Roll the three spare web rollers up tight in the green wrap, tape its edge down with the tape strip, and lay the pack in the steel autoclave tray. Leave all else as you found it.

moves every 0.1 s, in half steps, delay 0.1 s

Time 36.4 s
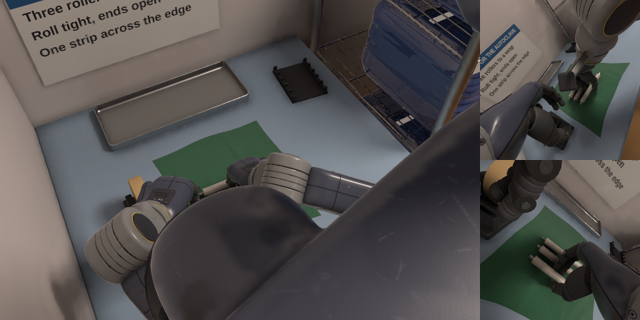C552 R500692378500600501455499590019t515529624i524563625m506564625r490542556l478542551e586665341 L476668353502598518485518403040t515481624i523426625m506426625r490460566l478461559e512665274

R546476498500490500500t500490500i500510500m500510500r500499504l500499503 L534524521489478498500
R568494496502484500500l501497504 L545542525488470500500
R577502499502482502500i500505500r500499506l501499505 L538556518490468502500
R577504499502482502500 L527566514490468500500
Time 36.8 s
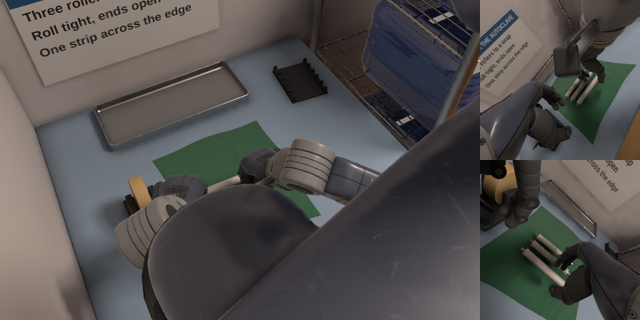C552 R509688378500600501449499586037t515521625i524572625m506574625r490541560l478540554e594666337 L481673356501599511499511401040t515481624i523426625m506426625r490460566l478461559e513663268

R575506499502482502500r500500504l500500503 L523570514488466500500
R559516500502486500500r500500502 L518566511490472500500
R535528500r500500502l500500502 L511558504496484501500
R514530500500498500500 L504544501498494500500
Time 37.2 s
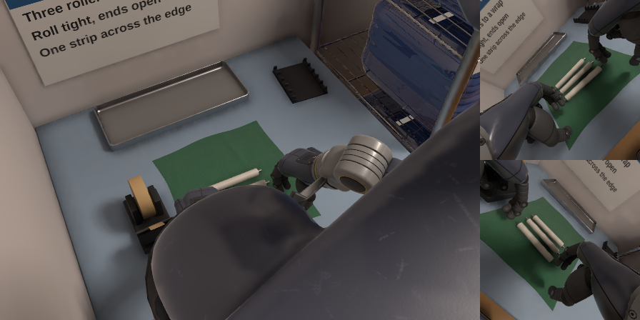C552 R525691379499600503438497579040t515519624i524574625m506574625r490540565l478539558e609664322 L486690359500600502523502403040t515481624i523426625m506426625r490460566l478461559e514661261

R504524497 L502528500
R500514498 L502514498
L502506498
hold
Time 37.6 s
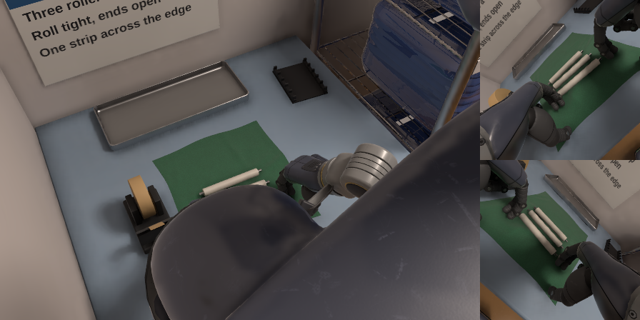C552 R526694378498600503438497578040t515519624i524574625m506574625r490540566l478539560e610664321 L487695359500600502525502403039t515480624i523426625m506426625r490460566l478461559e515661261

Lt500501501
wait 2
R502502500
Rt500505500i500496500m500495500 L500506498t501495500i500504500m500504500
hold
